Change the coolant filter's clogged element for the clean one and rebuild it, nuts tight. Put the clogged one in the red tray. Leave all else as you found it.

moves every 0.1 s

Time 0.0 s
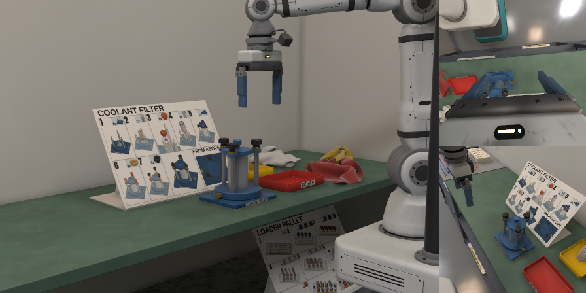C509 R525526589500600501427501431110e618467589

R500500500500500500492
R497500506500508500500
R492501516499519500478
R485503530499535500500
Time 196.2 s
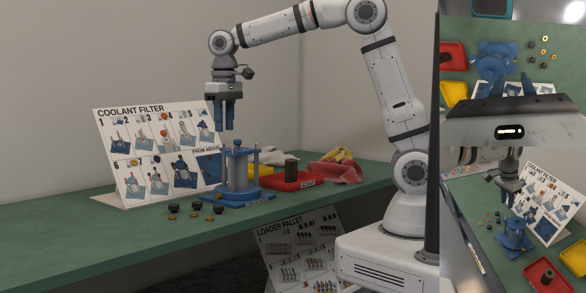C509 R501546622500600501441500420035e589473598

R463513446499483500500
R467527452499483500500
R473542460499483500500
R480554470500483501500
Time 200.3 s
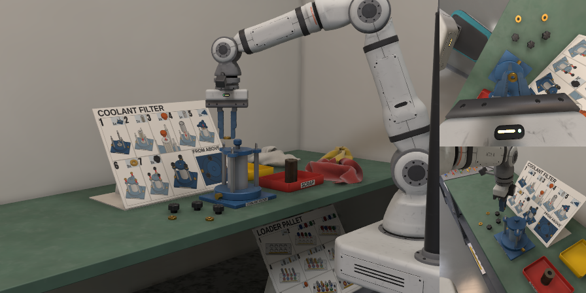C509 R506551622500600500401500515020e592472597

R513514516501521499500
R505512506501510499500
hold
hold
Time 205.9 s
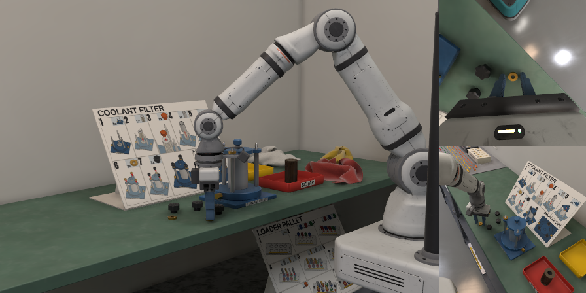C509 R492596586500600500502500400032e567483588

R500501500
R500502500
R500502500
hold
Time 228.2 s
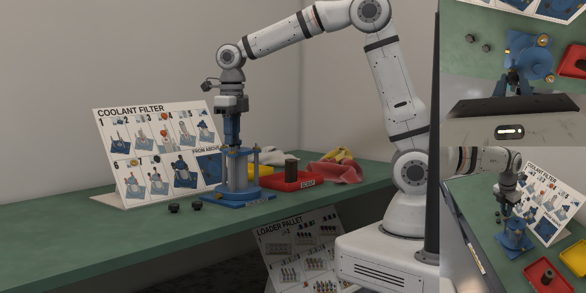C509 R508555625500600500552500585025e593472598

R500504500
R500504500
R500505500
hold
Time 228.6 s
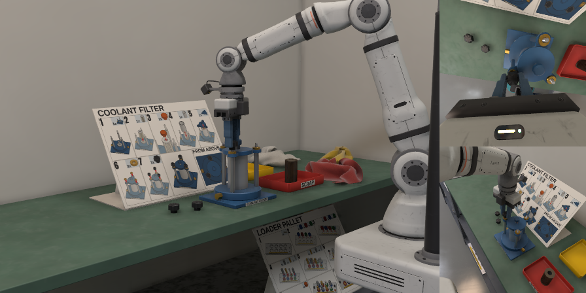C509 R508557625500600500552500585025e592472598

hold
R500500500
hold
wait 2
R500501500500523500505
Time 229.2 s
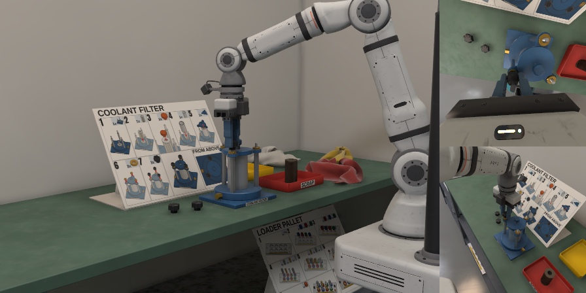C509 R508557625500600500554500584025e592472598

R500501500500546500500
R500501500500558500500
R500501500500559499500
R500501500500560499500
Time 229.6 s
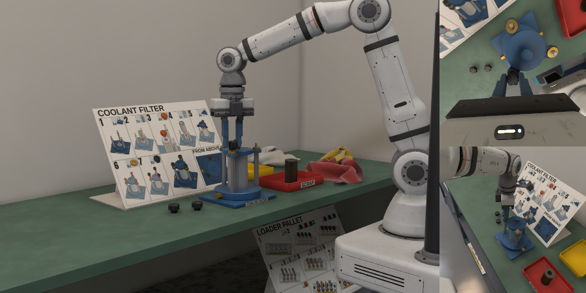C509 R508557625500600500598500520025e593472598

R500501500500560499500
R499501500500559499500
R499501500500559499500
R499501500500559499500
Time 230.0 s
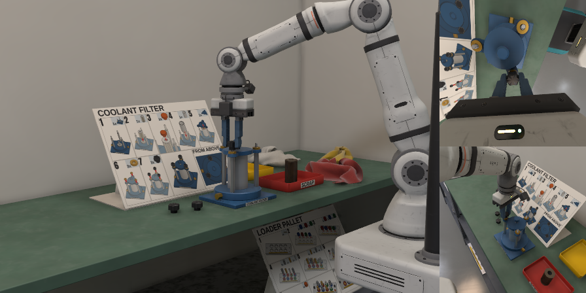C509 R508557625499600500580501441025e593472598

R499501500499559499500
R499501500499559499500
R499501500499559499500
R499501500499559499500
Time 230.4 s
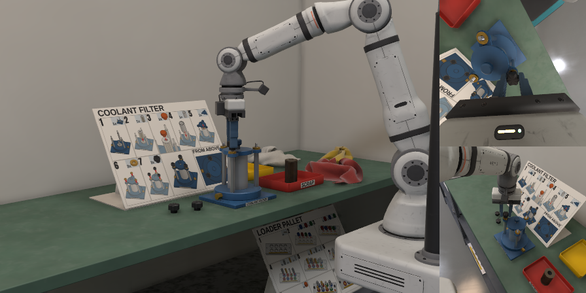C509 R508557625500600500511501401025e593472598

R499501501499559499500
R499501501499559499500
R499501501499559499500
R500501501500559499500
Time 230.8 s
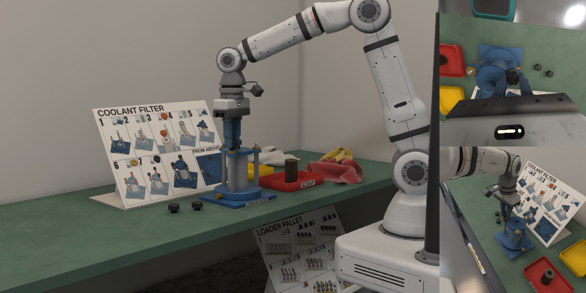C509 R508557625500600500434500425025e592472598

R500501501500559500500
R500501501500559500500
R500501501500559499500
R500501501500559499500
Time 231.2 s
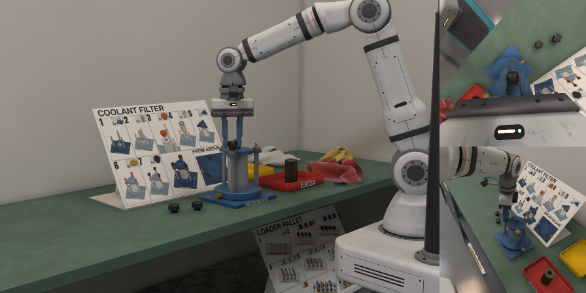C509 R508557625500600500400500498025e593472598

R500501501500559499500
R500501501500559499500
R500501501499559499500
R500501501499559499500
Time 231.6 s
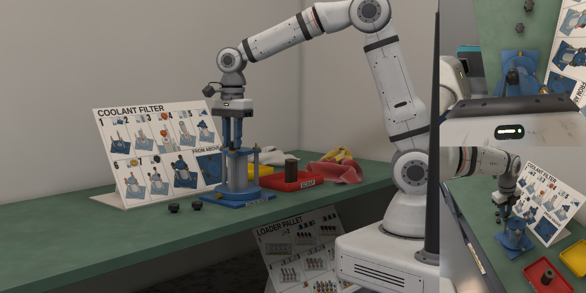C509 R508557625500600500432500573025e593472598

R500501500500559499500
R500501500500559499500
R500501500500555499500
R500501500500536499500
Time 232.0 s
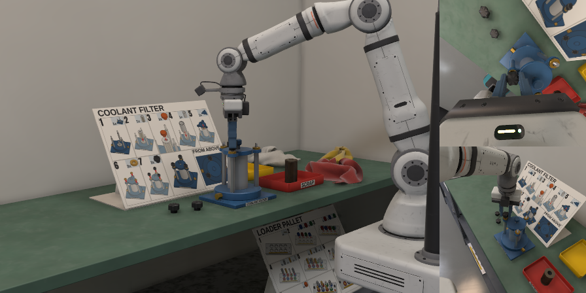C509 R508557625499600500503500600025e593472598

hold
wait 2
R500501500500500499511
R500500500500495500500
R500500500500475500500
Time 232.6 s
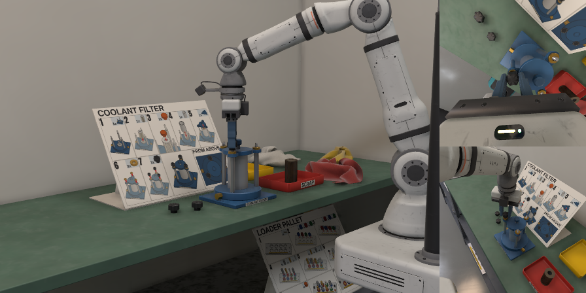C509 R508557625499600500507500600025e593472598

R500500500500453500500
R500500500500441500500
R500500500500438500500
R500500500500438500500
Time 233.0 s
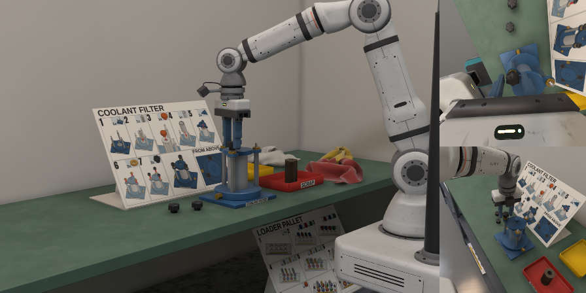C509 R508558625500600500438500578036e593472598

R500500500500438500500
R500500500500438500500
R500499500500438501500
R500499500500438501500
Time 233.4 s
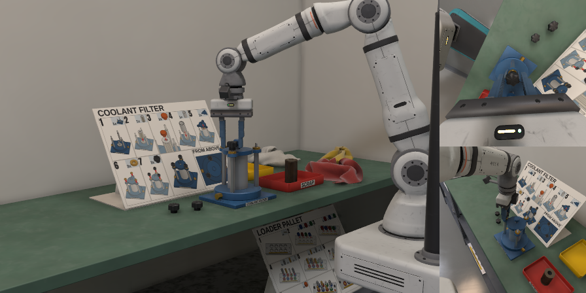C509 R508558625500600500400500502036e592472598

R500500500500439500500
R500500500500439500500
R500500500500438500500
R501500500500438501500
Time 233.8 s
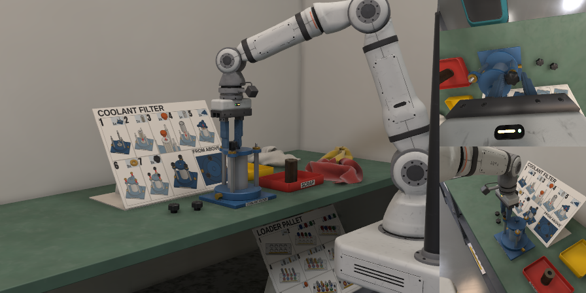C509 R508557625500600500434500425036e592472598

R501500500500438501500
R500500500500438500500
R500499500500438500500
R500500500500439501500
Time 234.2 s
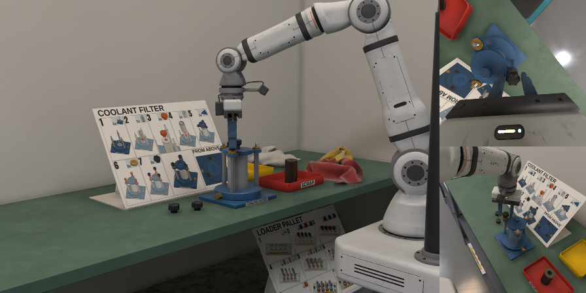C509 R508557625500600500515500401036e592472598

R500500500500439501500
R500500500500438501500
R500500500501438500500
R500500500501438501500
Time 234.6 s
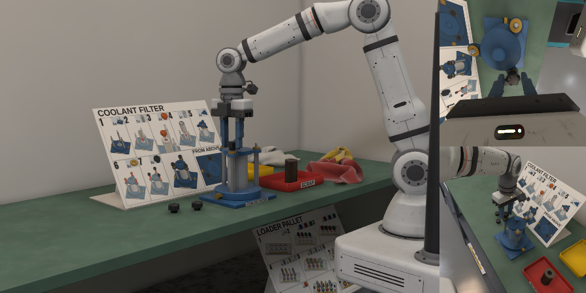C509 R508558625500600500585500448036e592472598

R500500500500438501500
R500500500500438500500
R500500500500443500500
R500499500500463500500
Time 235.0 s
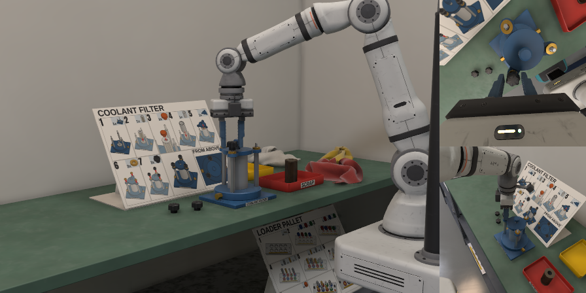C509 R508558625500600500595500530036e592472598

R500499500500485501500
hold
R500500500500500500500
hold
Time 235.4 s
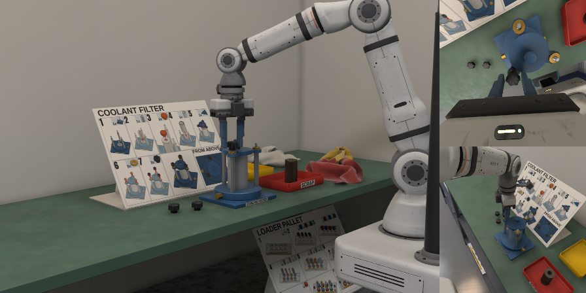C509 R508557625500600500591500542036e593472598

hold
R501500500500501500484
R501500500500505500500
R500500500500525500500
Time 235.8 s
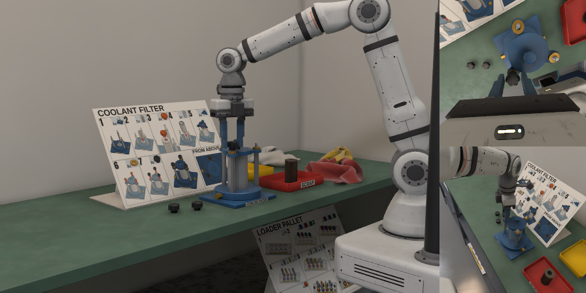C509 R508558625500600500592500540032e592472598

R500500500500547500500
R500500500500559500500
R500500500500561499500
R500500500500562499500
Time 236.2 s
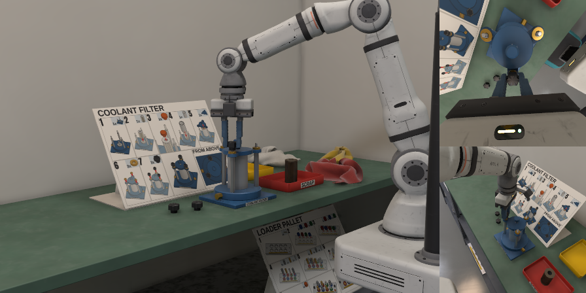C509 R508558625500600500595500468025e593472598

R500500500500562499500
R499500500500562499500
R499500500500562499500
R499500500500562499500
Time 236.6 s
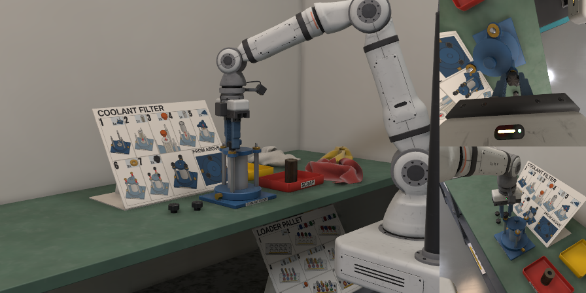C509 R508558625500600500536500407025e593472598

R499500500499562500500
R499500500499562500500
R499500500500562499500
R499500500499561499500
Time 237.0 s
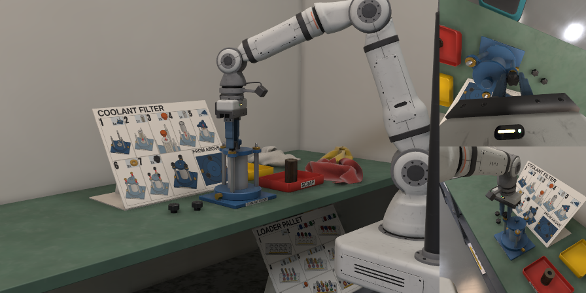C509 R508558625500600501452500412025e593472598

R499500500499561500500
R499500501500562500500
R499500501500562500500
R500500501500562500500
